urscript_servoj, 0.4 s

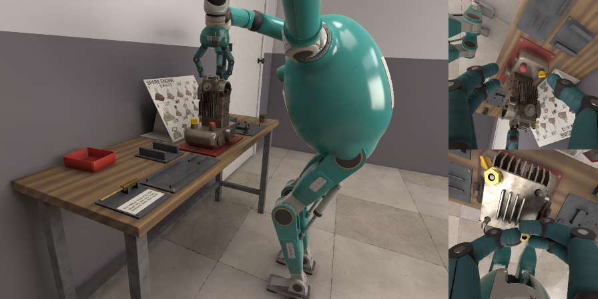R joints 127 30 -81 92 107 -86 158, 418 84 976, 0 0 -100, 36 -93 0, 3, tips 0 -11 130, 12 3 128, -12 13 131. L joints 93 125 -61 136 123 -72 -121, 327 326 1003, 11 -24 -97, 91 42 0, 63, tips 0 41 145, 12 -39 147, -12 -39 147. Torso joints 418. Base. Camera -89 1158 1063, 38 -86 -33, -91 -42 4
servoj([2.2215, 0.5180, -1.4090, 1.6055, 1.8638, -1.4937, 2.7567]) # right
rq_move(250) # right
set_thumb([0.000, -0.011, 0.130]) # right
set_index([0.012, 0.003, 0.128]) # right
set_middle([-0.012, 0.013, 0.131]) # right
servoj([1.6284, 2.1766, -1.0651, 2.3651, 2.1415, -1.2538, -2.1039]) # left
rq_move(128) # left
set_thumb([0.000, 0.041, 0.145]) # left
set_index([0.012, -0.039, 0.147]) # left
set_middle([-0.012, -0.039, 0.147]) # left
set_torso([0.418])
set_base([0.000, 0.000, 0.0000])

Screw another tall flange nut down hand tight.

servoj([2.1678, 0.4989, -1.3317, 1.6082, 1.8120, -1.5589, 1.8440]) # right
rq_move(235) # right
set_thumb([0.000, -0.014, 0.130]) # right
set_index([0.012, 0.007, 0.128]) # right
set_middle([-0.012, 0.016, 0.131]) # right
servoj([1.6303, 2.1770, -1.0628, 2.3646, 2.1431, -1.2559, -2.1033]) # left
rq_move(127) # left
set_index([0.012, -0.040, 0.147]) # left
set_base([0.000, 0.000, 0.0001])
